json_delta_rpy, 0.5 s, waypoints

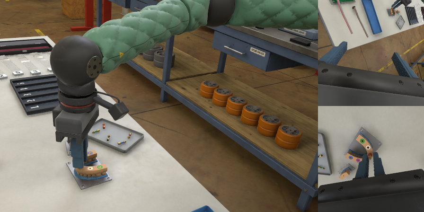R 964 -514 850, 0 1 -100, 76 65 0, 13. L 799 32 1055, 26 -69 -68, -65 -64 40, 110. Camera 1231 -39 1255, -63 -63 -45, -73 67 9

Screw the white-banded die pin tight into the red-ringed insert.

{"right": {"position": {"x": 0.1, "y": -0.1, "z": 0.2}, "rotation": {"roll": 0.0, "pitch": -0.5, "yaw": 48.4}, "grip": 0.09}, "left": {"position": {"x": 0.2, "y": -0.1, "z": 0.4}, "rotation": {"roll": -0.1, "pitch": 0.0, "yaw": 0.0}}}
